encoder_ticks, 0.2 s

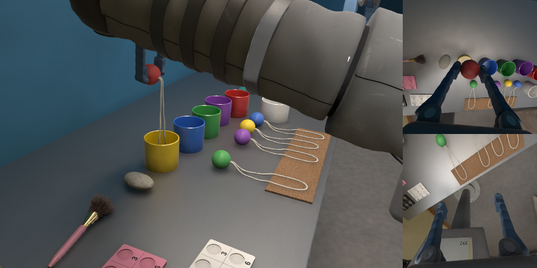R joints 111 34 -75 125 -104 125 -133, 327 -94 319, 0 0 -100, 9 -100 0, 124. L joints 102 29 -90 75 -123 109 -147, 666 170 245, 20 -3 -98, 36 -93 10, 48. Camera -23 575 455, 70 -58 -42, -62 -78 5
3314,2431,1197,3467,868,3476,533,124,3211,2381,1023,2903,645,3283,372,48

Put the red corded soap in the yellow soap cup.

3314,2431,1196,3467,868,3476,533,124,3147,2399,1031,2957,623,3229,434,38
